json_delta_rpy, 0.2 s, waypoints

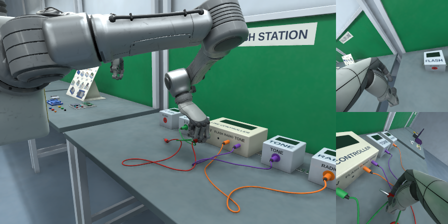R 582 -202 62, 5 12 -99, 0 -99 -12, 0, tips 18 41 122, 19 63 123, 7 48 68, -11 47 60. L 524 245 254, 3 -4 -100, -76 -64 1, 9, tips 17 -33 122, 18 -69 124, 7 -47 80, -11 -43 71. Base. Camera -13 -731 376, 63 73 -25, 76 -65 0

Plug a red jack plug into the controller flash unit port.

{"right": {"position": {"x": 59.6, "y": 1.1, "z": -21.9}, "rotation": {"roll": 0.0, "pitch": 0.0, "yaw": 0.2}, "thumb": {"thumb_x": 4.7, "thumb_y": 35.5, "thumb_z": -22.3}, "index": {"index_x": 8.2, "index_y": -34.4, "index_z": -27.2}, "middle": {"middle_x": 0.0, "middle_y": -0.5, "middle_z": 0.4}, "ring": {"ring_x": 0.0, "ring_y": -0.6, "ring_z": 0.4}}, "left": {"position": {"x": 0.0, "y": 0.2, "z": -0.1}, "rotation": {"roll": -0.2, "pitch": -0.2, "yaw": 0.2}, "grip": 0.09, "thumb": {"thumb_x": 0.7, "thumb_y": -0.3, "thumb_z": 0.1}, "index": {"index_x": 0.0, "index_y": 0.4, "index_z": 0.0}, "middle": {"middle_x": 0.0, "middle_y": -0.4, "middle_z": -1.0}, "ring": {"ring_x": 0.0, "ring_y": 0.0, "ring_z": 0.1}}, "base": {"forward": 0.1, "left": 0.0, "turn_left": 0.0}}
